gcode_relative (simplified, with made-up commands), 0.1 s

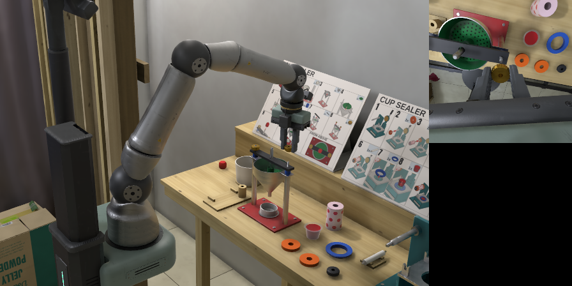R 546 -87 282, 0 0 -100, 30 -95 0, 26. Camera -679 -1346 1075, 55 73 -41, 80 -60 0

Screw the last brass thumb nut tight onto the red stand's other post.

G91 G1 X0.0 Y0.0 Z0.0 A0.0 B0.0 C0.0 S0.0
